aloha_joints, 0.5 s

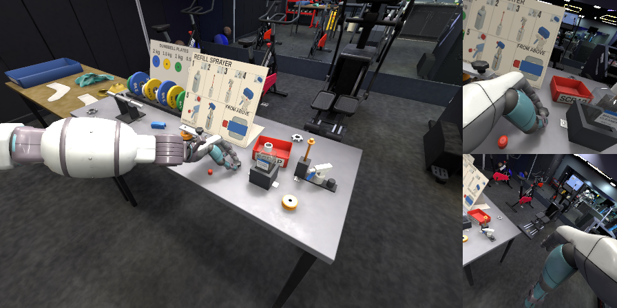R joints 80 105 -17 126 -79 80 -148, 479 -459 1271, 0 1 -100, 100 -1 0, 119, tips 21 -14 152, 30 130 154, 6 130 155. L joints 108 63 -104 116 28 -25 115, 726 147 871, 12 -69 -71, -99 -16 -1, 10, tips 23 -36 153, 23 -77 155, 9 -56 78. Torso joints 415. Base. Head 15 42. Camera 224 22 1374, 72 19 -67, 26 -97 0
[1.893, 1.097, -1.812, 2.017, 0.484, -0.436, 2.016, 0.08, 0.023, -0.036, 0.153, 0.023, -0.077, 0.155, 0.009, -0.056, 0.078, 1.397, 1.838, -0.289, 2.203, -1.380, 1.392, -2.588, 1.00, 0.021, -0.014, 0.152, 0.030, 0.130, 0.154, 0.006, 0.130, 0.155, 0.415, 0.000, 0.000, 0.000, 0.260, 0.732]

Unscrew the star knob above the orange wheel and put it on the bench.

[1.893, 1.100, -1.802, 2.021, 0.505, -0.443, 1.996, 0.00, 0.023, -0.050, 0.149, 0.025, -0.065, 0.152, 0.009, -0.056, 0.078, 1.396, 1.838, -0.283, 2.202, -1.378, 1.395, -2.588, 1.00, 0.021, -0.014, 0.152, 0.030, 0.130, 0.154, 0.006, 0.130, 0.155, 0.413, 0.000, 0.000, 0.000, 0.261, 0.732]
